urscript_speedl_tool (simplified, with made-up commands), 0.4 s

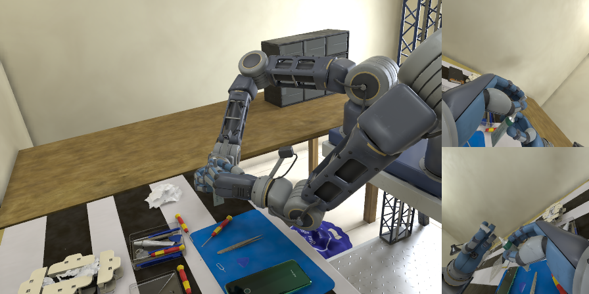R -60 410 685, 39 -13 -91, -92 0 -39, 16, tips 12 25 104, 20 54 105, 5 55 105, -8 36 47. L -51 349 661, -40 -6 92, 91 10 40, 6, tips 13 -30 105, 20 -48 105, 5 -49 105, -8 -35 51. Camera 1225, -5 42 91, 99 11 0

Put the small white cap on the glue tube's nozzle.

right: speedl(in_tool([0.000, 0.000, 0.001, 0.00, 0.00, 0.00]), a=5)
right: rq_move(251)
right: set_thumb([0.000, 0.000, 0.000])
right: set_index([0.000, 0.000, 0.000])
right: set_middle([0.000, 0.000, 0.000])
right: set_ring([0.000, 0.000, 0.000])
left: speedl(in_tool([-0.009, 0.003, 0.020, -0.02, 0.01, 0.01]), a=5)
left: rq_move(255)
left: set_thumb([0.000, 0.000, 0.000])
left: set_index([0.000, 0.000, 0.000])
left: set_middle([0.000, 0.000, 0.000])
left: set_ring([0.000, 0.000, 0.000])
